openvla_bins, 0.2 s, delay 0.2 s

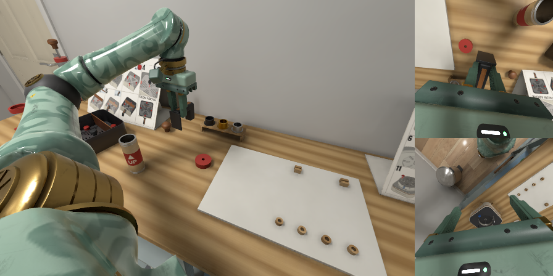R 340 141 -19, 0 80 61, -62 -48 62, 110. L -86 -81 536, 1 80 61, -85 -31 43, 25. Base. Head 52 37. Camera 450, 0 -80 -61

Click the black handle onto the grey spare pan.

128 128 128 128 128 128 255 95 125 126 128 81 93 1 128 128 128 128 128
